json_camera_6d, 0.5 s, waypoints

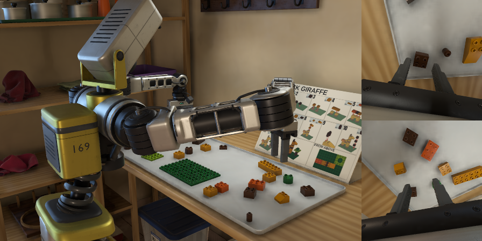R 301 106 1168, 2 96 27, -27 -26 93, 46. L -1 19 1763, 3 96 27, -95 11 -30, 46. Base. Camera 549, -3 -96 -27
{"right": {"position": [0.301, 0.106, 1.168], "rotation": [-0.963, 0.096, -0.252, -0.269, -0.256, 0.929], "gripper": 0.046}, "left": {"position": [-0.001, 0.019, 1.763], "rotation": [0.323, 0.248, -0.913, -0.946, 0.111, -0.304], "gripper": 0.046}, "base": [0.000, 0.000, 0.000]}

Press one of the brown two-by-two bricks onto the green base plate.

{"right": {"position": [0.380, 0.170, 1.153], "rotation": [-0.988, 0.073, -0.137, -0.152, -0.260, 0.954], "gripper": 0.046}, "left": {"position": [-0.001, 0.020, 1.764], "rotation": [0.323, 0.248, -0.913, -0.946, 0.111, -0.304], "gripper": 0.046}, "base": [0.000, 0.000, 0.000]}
